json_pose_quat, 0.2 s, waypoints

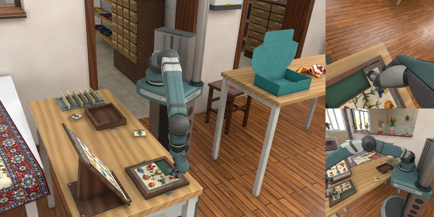R 524 404 53, -4 -59 -80, 6 80 -59, 0, tips 51 50 116, 20 42 117, 5 41 112. Base. Camera 1399 936 864, -74 -49 -46, -58 82 5
{"arm": {"position": [0.524, 0.404, 0.053], "rotation": [0.008, -0.037, -0.949, 0.313], "gripper": 0.000, "thumb": [0.051, 0.050, 0.116], "index": [0.020, 0.042, 0.117], "middle": [0.005, 0.041, 0.112]}, "base": [0.000, 0.000, 0.000]}

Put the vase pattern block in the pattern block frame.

{"arm": {"position": [0.499, 0.363, 0.065], "rotation": [-0.010, 0.017, -0.949, 0.313], "index": [0.020, 0.043, 0.118]}}
